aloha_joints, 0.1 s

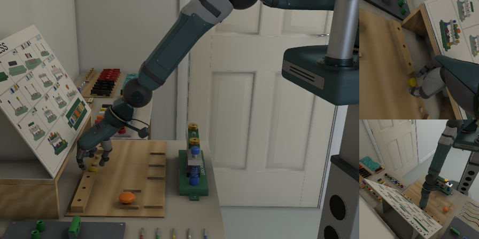R joints -79 77 66 -3 -28, 202 692 28, 30 5 -95, -18 98 0, 20, tips 15 22 124, 15 71 125, 6 43 74. Torso joints 770. Base. Camera -808 759 558, 89 -27 -37, -28 -96 3
[-1.372, 1.338, 1.152, -0.050, -0.486, 0.21, 0.015, 0.022, 0.124, 0.015, 0.071, 0.125, 0.006, 0.043, 0.074, 0.770, 0.000, 0.000, 0.000]

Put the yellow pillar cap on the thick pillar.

[-1.372, 1.368, 1.126, -0.056, -0.486, 0.21, 0.015, 0.022, 0.124, 0.015, 0.071, 0.125, 0.006, 0.043, 0.075, 0.771, 0.000, 0.000, 0.000]
